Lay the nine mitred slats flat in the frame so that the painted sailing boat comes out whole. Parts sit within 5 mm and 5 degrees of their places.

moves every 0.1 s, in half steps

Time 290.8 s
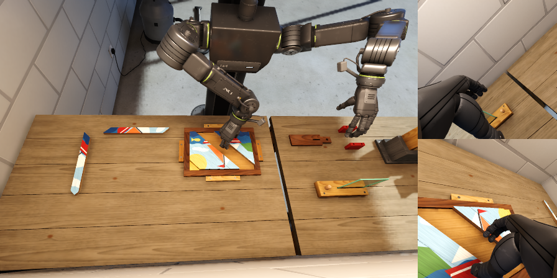C561 R533691354515598511430519431047t513510604i521569605m505569605r492534555l482533550e483603382 L614629343500600500499500600081t513510603i518411604m503410605r489410602l476412586e658602425

R353486486498520504500e396480531
R347494484496520505500e394488535
R345498486497522507500e393496538
R345498486497522507500e397500543
R343498485497522507500e400502548
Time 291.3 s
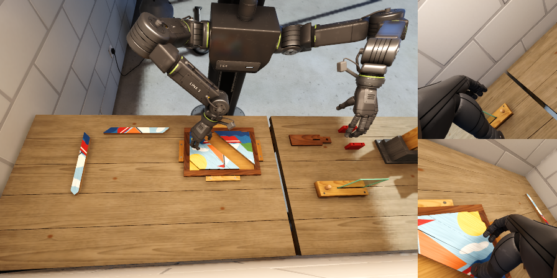C561 R504690351513599507421515441047t513510604i521569605m505569605r492534555l482533550e463600389 L614629343500600500499500600081t513510603i518411604m503410605r489410602l476412586e658602425

R343500485497522507500
R343500485497520507500
R344500484497520507500
R343500485497520507500e405536559
R343500485497522507500e403552560
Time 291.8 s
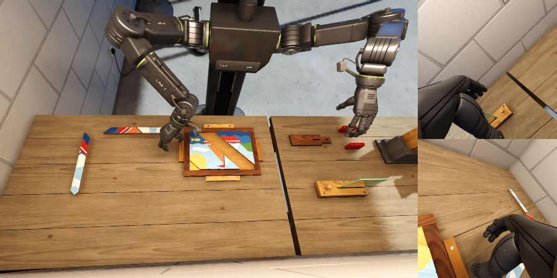C561 R474690347511599504413512452047t513510604i521569605m505569605r492534555l482533550e444603400 L613629343500600500499500600081t513510603i518411604m503410605r489410602l476412586e658602425

R343500485497522507500e409562561
R343500485497522507500e419564559
R343500485498522508500e433558555
R343500485498522508500e445550552
R343500485498522508500e457544544
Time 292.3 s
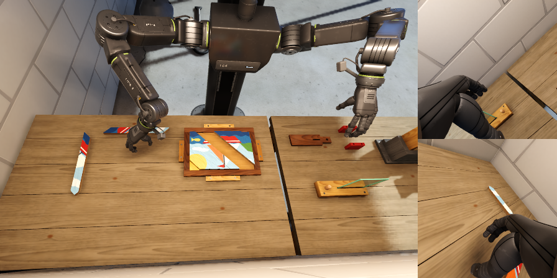C561 R444690344508600502407508464047t513510604i521569605m505569605r492534555l482533550e428614412 L613629343500600500499500600081t513510603i518411604m503410605r489410602l476412586e658602425

R343500485498522508500e466542536
R344498484498522508500e472544527
R343498482500522507500e477550520
R346498483500522507500e483548511
R360498486500518507500e491536504
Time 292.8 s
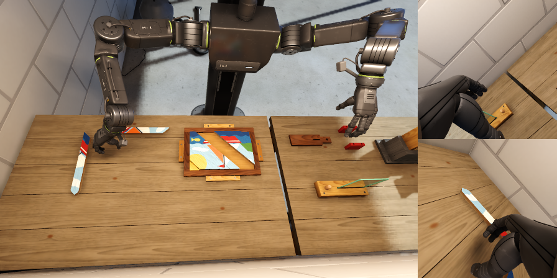C561 R414690340505600501403505478047t513510604i521569605m505569605r492534555l482533550e422623418 L613629343500600500499500600081t513510603i518411604m503410605r489410602l476412586e658602425

R376498489498516508500e495532496
R391500490497514507500
R398504490499514506500
R400516489499514506500
R405528490499514506500e513528465
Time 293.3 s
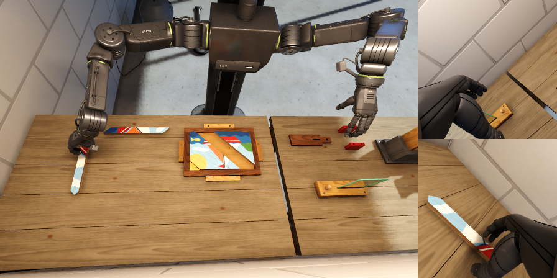C561 R393692338502600501401502488047t513510604i521569605m505569605r492534555l482533550e422628416 L613629343500600500499500600081t513510603i518411604m503410605r489410602l476412586e658602425

R429534493e511530469
R457532497e507528481
R483522499
hold
R498504501
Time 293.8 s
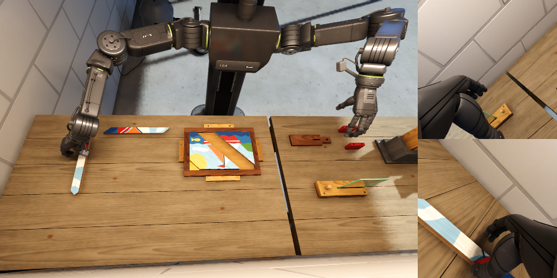C561 R386697337501600500400501491047t513510604i521569605m505569605r492534555l482533550e423632413 L613629343500600500499500600081t513510603i518411604m503410605r489410602l476412586e658602425

hold
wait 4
R504496502
hold
R504496502
hold
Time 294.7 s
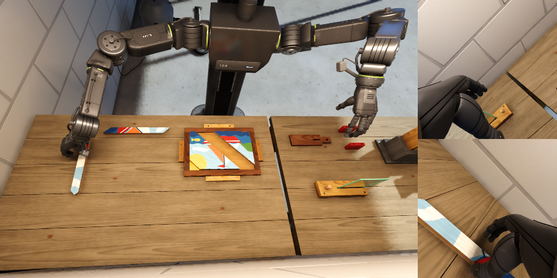C561 R386697337500600500400500491047t513510604i521569605m505569605r492534555l482533550e423632412 L613629343500600500499500600081t513510603i518411604m503410605r489410602l476412586e658602425

hold
R503516505500502500500t500503500i499497500m500497500
R504530507t500505500i499495500m500495500
R504536507t500505500i500495500m500495500
R502530503t500505500i500496500m500495500
Rt500504500i500496500m500495500
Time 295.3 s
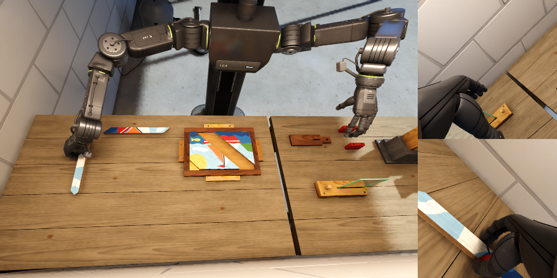C561 R386701338500600500400500492036t513515605i520564605m505563605r492534555l482533550e423634412 L613629343500600500499500600081t513510603i518411604m503410605r489410602l476412586e658602425

R501508502t500504500i500496500m500495500e500514500
Rt500504500i500496500m500495500
Rt500504500i500496500m500495500
Rt499504500i500497500m500495500
R501494502t499500500i500496501m500501500
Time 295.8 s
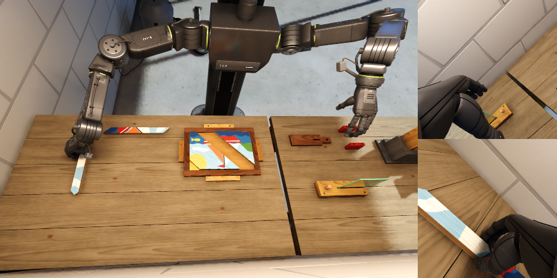C561 R386703338500600500400500492026t513519605i520558605m505557606r492534555l482533550e423636412 L613629343500600500499500600081t513510603i518411604m503410605r489410602l476412586e658602425

R504474502
R512450504500498500500t500503499i500501500m500498499
R545436507498494501500t501510498i500498499m500495499r500500499l500500499
R581434512498488501500t502515497i499495498m500492498r500500497l501500498
R615450516498482501500t501517496i499492498m499491497
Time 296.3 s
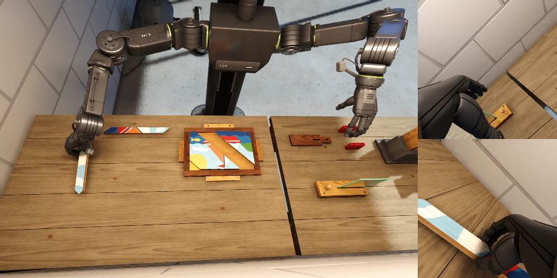C561 R391695338500600500401500489025t513520604i520557605m506557605r492534554l482533549e421633416 L613629343500600501499499600081t513510603i518411604m503410605r489410602l476412586e658602425

R636468519497478499500l501500498e488482529
R646484520497476499500r500500498l501500498e496468517
R650494522499476498500r500500498e506454501
R653498523499476498500r500500498l500500498e512450490
R653498523501476497500e519448478
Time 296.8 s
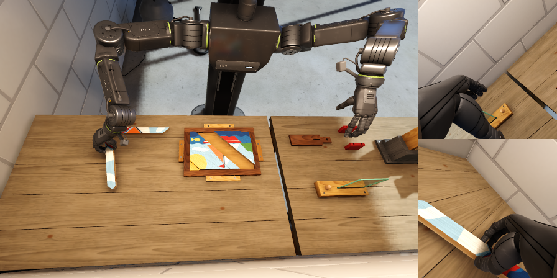C561 R418691341500600498403499474024t513520605i520557605m505556605r492534551l483533546e420628419 L613629343500600501499499600081t513510603i518411604m503410605r489410602l476412586e658602425

R653500523499474498500r500500498l500500498e525450469
R651500524499474498500e532452461
R651500524499476498500e536452456
R651500524501476497500r500501498l500501499e545454445
R653500523501476497500e555448438
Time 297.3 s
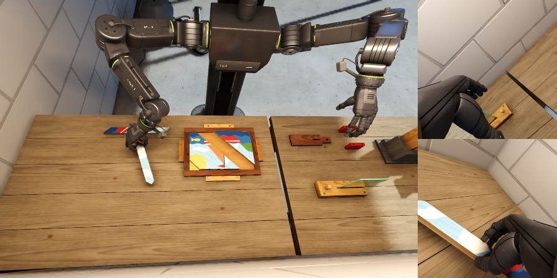C561 R447691345500600497409499459024t513520605i520557605m505556605r492534549l482533544e426619412 L613629343500600501499499600081t513510603i518411604m503410605r489410602l476412586e658602425

R653500523500476496500e565454432
R653500523500474496500e574454431
R653500523498474497500e587454427
R653500523499474498500e604446426
R653500523499476498500e615448428
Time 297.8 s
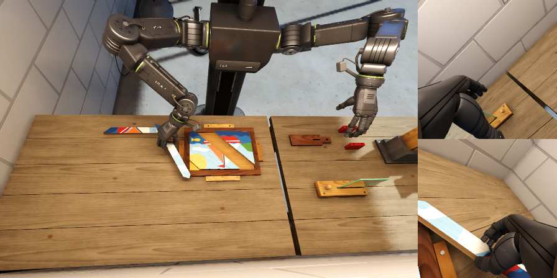C561 R476691348502600495417499444024t513520605i520557605m505556605r492535548l482534544e440609399 L613629343500600501499499600081t513510603i518411604m503410605r489410602l476412586e658602425

R653500523501476497500e629446434
R650500522501476497500e627458442
R642500520500476496500e619472452
R629500519498478497500e611478462
R611502517501482497500e604478473
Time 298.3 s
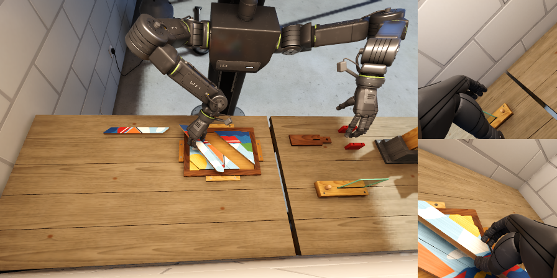C561 R504691352504600495427499432024t513520605i520557605m505556605r492535548l482534544e464601388 L614629343500600501499499600081t513510603i518411604m503410605r489410602l476412586e658602425

R595502515499484498500e594484480
R598504515499484498500e587494480
R601510516499484498500e583508477
R582518513499486498500e567516478
R554524510501490497500e549520483
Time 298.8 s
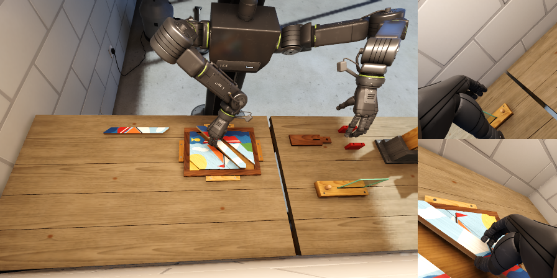C561 R524693354504600495434499425024t513520605i520557605m505556605r492535548l482534544e481600384 L614629343500600500499500600081t513510603i518411604m503410605r489410602l476412586e658602425

R526520507
hold
hold
hold
R498500501
hold
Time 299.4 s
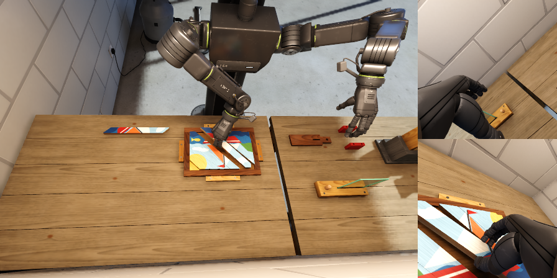C561 R527695355505600496436500423024t513520605i520557605m505556605r492535548l482534544e484602382 L614629343500600500499500600081t513510603i518411604m503410605r489410602l476412586e658602425

hold
hold
Rt500515496i499492498m500492497r500501499l500501499
R496500500
hold
hold
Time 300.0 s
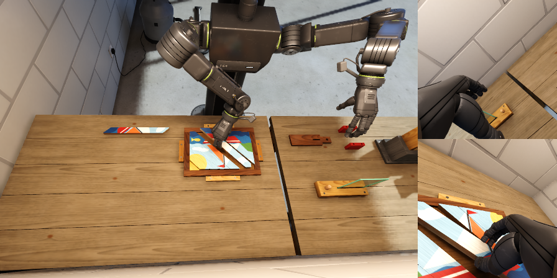C561 R527696355505600496436500423024t512520605i520557605m505556605r492536547l482535543e484602382 L614629343500600500499500600081t513510603i518411604m503410605r489410602l476412586e658602425

hold
hold
R497500502492500495500
R495500503485500491500
R493502504480498487500
R494504506480498487500
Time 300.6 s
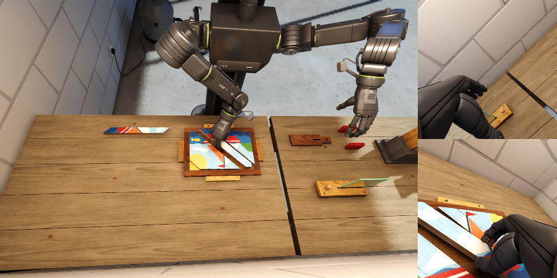C561 R527696355510599489436497423024t512520605i520557605m505556605r492536547l482535543e483602382 L614629343500600500499500600081t513510603i518411604m503410605r489410602l476412586e658602425

R494510506485498491500
R496514505
R497520502
R498522501
R498520501
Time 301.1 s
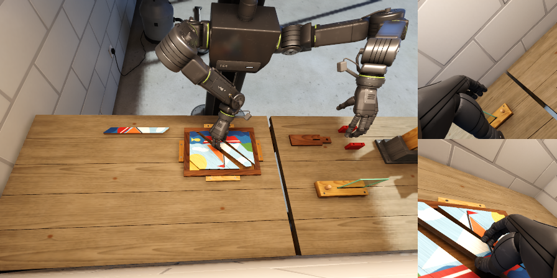C561 R526699355513598484437495423024t512520605i520557605m505556605r492536547l482535543e483604381 L614629343500600500499500600081t513510603i518411604m503410605r489410602l476412586e658602425

R498516501
hold
hold
hold
hold
Rt501508498i499496499m500496499
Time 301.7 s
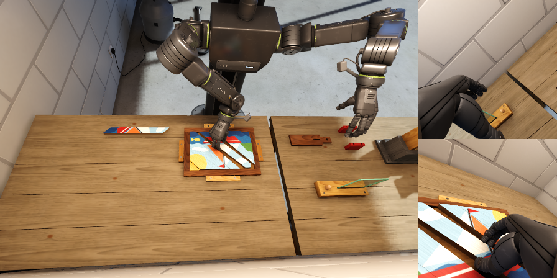C561 R526700355512598483437495423024t512520605i520556605m505556605r492536547l482535543e484606380 L614629343500600500499500600081t513510603i518411604m503410605r489410602l476412586e658602425

R498500501501500497500t500501500i500501500m500500501
R500498504509498492500t500499500m500501500e471510500
R502498506518496484500t500499500i500502500m500502500e439516501
R500496504526494478500t500499500i500502500m500503500
R499496503528492477500t500498500i500503500m500504500
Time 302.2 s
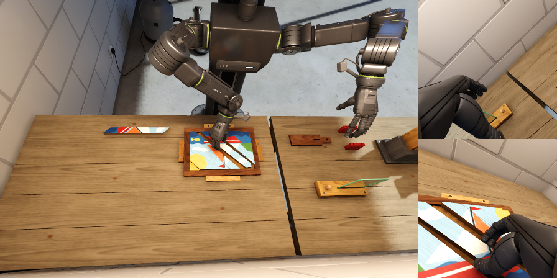C561 R527700356520598492438507422028t512517605i520559605m505558605r492536547l482535543e477607380 L614629343500600501499499600081t513510603i518411604m503410605r489410602l476412586e658602425

R507496503521496481500t500495500i500505500m500507500r500500502l500500502
R517500504t500497500m500508501r500499503l500499502
R527502504506504494500m500508501r500499506l500498505
R530502502r500499505l500499503
R532504498502506499500t501500500
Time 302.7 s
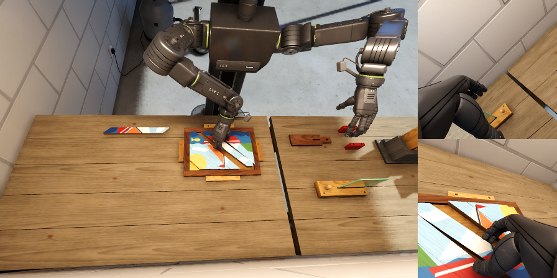C561 R531700356526597499438516423038t512514605i520564605m505566605r492534553l482533547e474609381 L614629343500600500499500600081t513510603i518411604m503410605r489410602l476412586e658602425

R527502494l501500501
R526500493r500500502l501500503
R522500490t501501500m500498500l501499502
R516500492m500497500l500500502
Ri501499500
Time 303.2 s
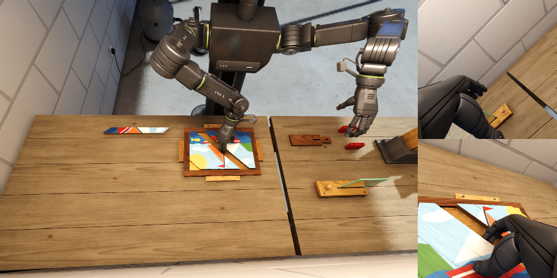C561 R535700354526597500437517424038t512515605i520564605m505565605r492534555l482533550e478610379 L614629343500600500499500600081t513510603i518411604m503410605r489410602l476412586e658602425

hold
Rt501501500
Rm500499500
hold
R498500501t501498500i499502500m500502500
R492500495t501495500i499505500m500505500
R489500490t501494500
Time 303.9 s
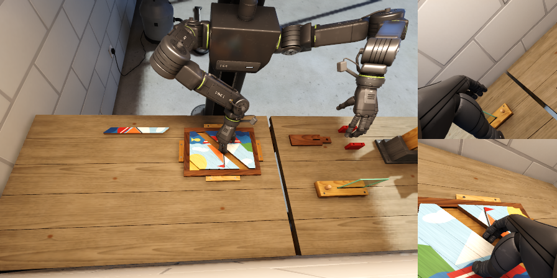C561 R535700354526597499437516424043t513512605i520567605m505568605r492534555l482533550e478610379 L614629343500600500499500600081t513510603i518411604m503410605r489410602l476412586e658602425

R486494490t501495500m500502500
R488484493t500498500
R488464496t499500500
R479448501500496500500t499501500m500502500e474464522
R449446509499490503500
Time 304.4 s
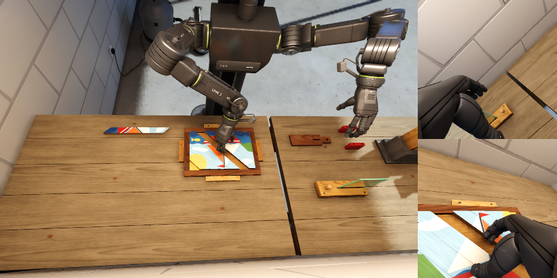C561 R533695352526597500438516423047t513510605i520569605m505569605r492534555l482533550e475608381 L614629343500600501499499600081t513510603i518411604m503410605r489410602l476412586e658602425

R414454518499480506500
R381470522498474508500
R364482526499470510500e357506566
R358492527500470512500e345532576
R356496528499468513500e336558592
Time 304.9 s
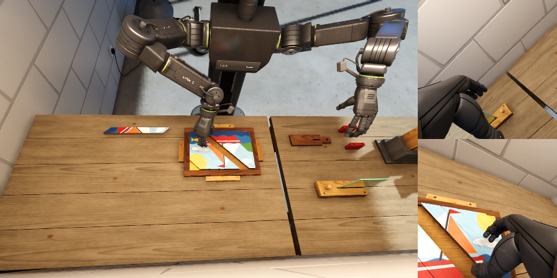C561 R510690356520598503451513414047t513510605i520569605m505569605r492534555l482533550e452605392 L613629343500600500499500600081t513510603i518411604m503410605r489410602l476412586e658602425

R356500528499468513500e333584610
R355500529496468512500e338604633
R356500528498470511500e353620652
R355500529496470512500e379630666
R355502529496470512500e404630679
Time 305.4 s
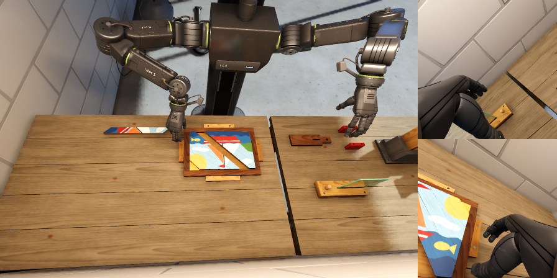C561 R482690361513599504470508405047t513510605i520569605m505569605r492534555l482533550e422624417 L613629343500600500499500600081t513510603i518411604m503410605r489410602l476412586e658602425

R353502531496468512500
R353502531494468513500
R358500530493470512500
R376500525495474510500
R397500521495478508500
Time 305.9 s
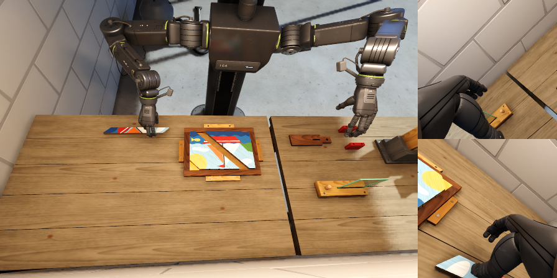C561 R455690366505600503489503401047t513510605i520569605m505569605r492534555l482533550e413644450 L613629343500600500499500600081t513510603i518411604m503410605r489410602l476412586e658602425

R408502519495480508500
R408506519495480508500
R406518520495480508500
R412530519495480508500
R436536515
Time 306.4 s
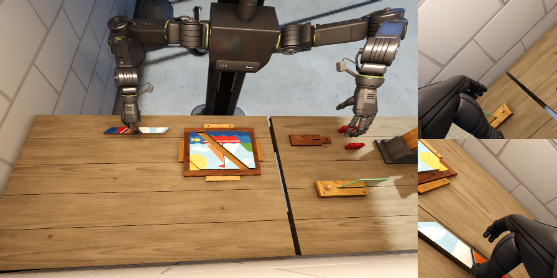C561 R437693370501600500503500400047t513510605i520569605m505569605r492534555l482533550e415651464 L613629343500600500499500600081t513510603i518411604m503410605r489410602l476412586e658602425

R463532509
R484522505
hold
hold
R501500502
hold
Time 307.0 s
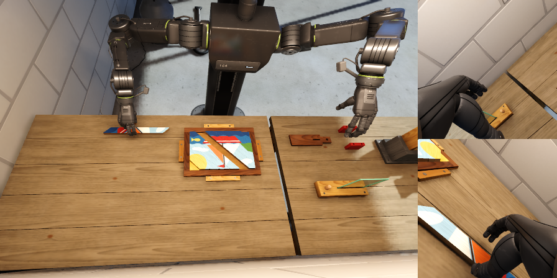C561 R434697370500600500505500400047t513510605i520569605m505569605r492534555l482533550e416651467 L613629343500600500499500600081t513510603i518411604m503410605r489410602l476412586e658602425

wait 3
R504498502
R506496501
hold
R503498501
hold
hold
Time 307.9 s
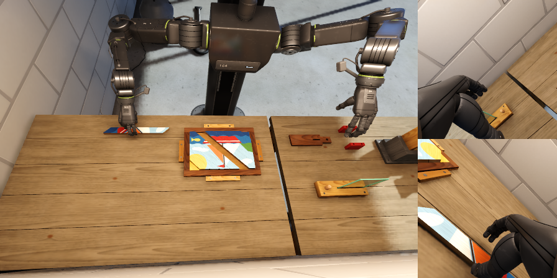C561 R434697370500600500504500400047t513510605i520569605m505569605r492534555l482533550e416651466 L613629343500600500499500600081t513510603i518411604m503410605r489410602l476412586e658602425

R502516503t500505500i500495500m500495500
R502532503
R502536503t500505500i500495500m500495500
R502530503t500504500i500495500m500495500
R502518503t500504500i500495500m500495500
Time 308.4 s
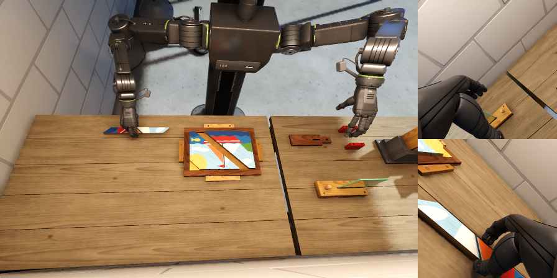C561 R435702370500600500505500400034t513516605i520562605m505562605r492534555l482533550e416651466 L613629343500600500499500600081t513510603i518411604m503410605r489410602l476412586e658602425

Rt500504500i500495500m500495500
Rt500504500i500495500m500495500
Rt500505500i500495500m500495500
Rt500500499i500494500m500498500
R501494502t500504499i500498499m500499499
